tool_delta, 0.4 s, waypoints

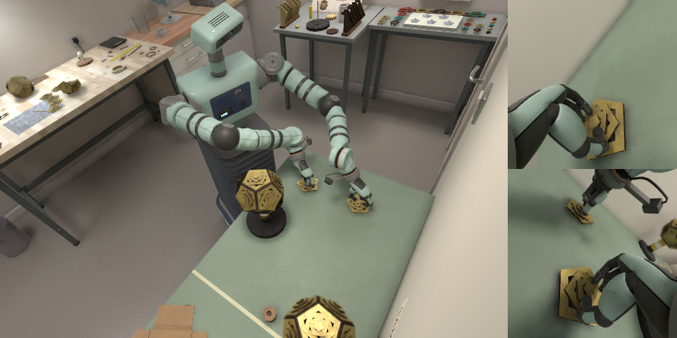R 75 912 738, 0 100 0, 35 0 -94, 13, tips 14 22 90, 14 57 91, 5 36 62. L 252 912 616, 0 100 0, -73 0 68, 14, tips 14 -21 90, 14 -58 91, 6 -37 62. Base. Camera 927, -12 73 68, 99 16 0

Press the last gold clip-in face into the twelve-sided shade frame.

R500500500500500500493t501505500i501495500m500500499 L500500500500500500493t501495500i501504500m500500500 B500500500
